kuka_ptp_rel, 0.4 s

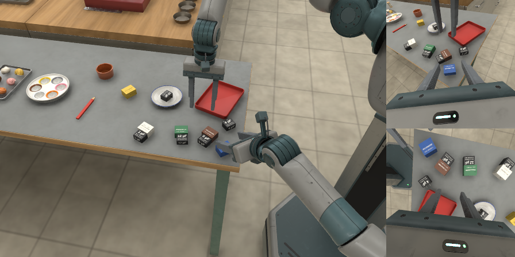R joints 13 107 -48 128 -97 45 -10, 342 -526 68, 11 9 -99, 65 -76 1, 62. L joints 54 -3 -83 98 -118 52 -10, 379 -347 70, -16 -76 -63, -98 21 0, 69. Torso joints 767. Camera 880 86 843, -42 -52 -74, -77 63 0

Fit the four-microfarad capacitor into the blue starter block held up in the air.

R: PTP_REL {A1 -1.34, A2 -1.12, A3 1.75, A4 5.21, A5 -2.52, A6 2.58, A7 -11.46}
L: PTP_REL {A1 0.00, A2 0.96, A3 0.00, A4 -0.50, A5 1.44, A6 -0.61, A7 -2.04}
